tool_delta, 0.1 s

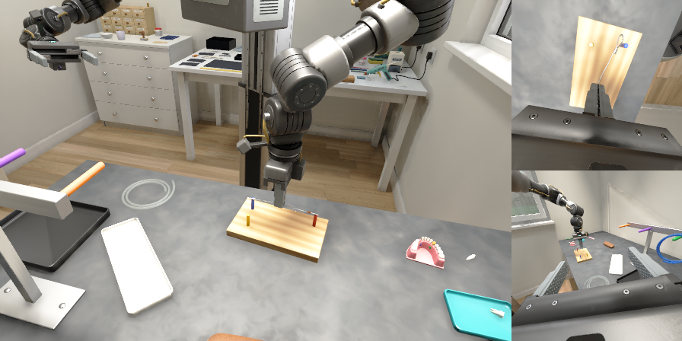R -475 204 799, 75 7 -66, -65 -14 -75, 110. L 65 430 525, 0 100 0, 37 0 93, 1. Camera 527, 1 55 83, 100 -3 0

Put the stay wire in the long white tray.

R500500500 L500502478500500500499
